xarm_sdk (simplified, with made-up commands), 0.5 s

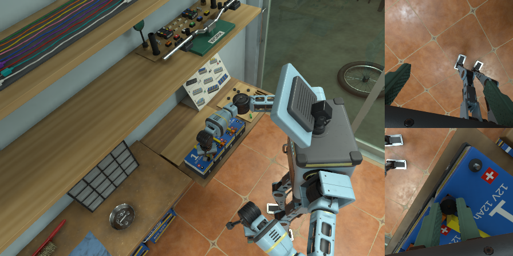R 530 -45 128, 0 0 -100, 98 22 0, 22. L 313 381 229, 0 0 -100, 15 -99 0, 104. Base. Camera 357 728 1474, 17 -59 -79, -98 -10 -14
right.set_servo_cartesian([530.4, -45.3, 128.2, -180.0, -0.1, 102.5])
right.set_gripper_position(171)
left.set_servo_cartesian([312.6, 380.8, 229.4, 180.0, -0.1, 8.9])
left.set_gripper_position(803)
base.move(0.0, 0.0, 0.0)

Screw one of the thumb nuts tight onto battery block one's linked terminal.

right.set_servo_cartesian([530.4, -45.2, 129.2, -180.2, -0.2, 101.8])
right.set_gripper_position(257)
left.set_servo_cartesian([312.5, 380.8, 229.3, 180.0, -0.1, 8.8])
base.move(0.1, 0.0, 0.0)
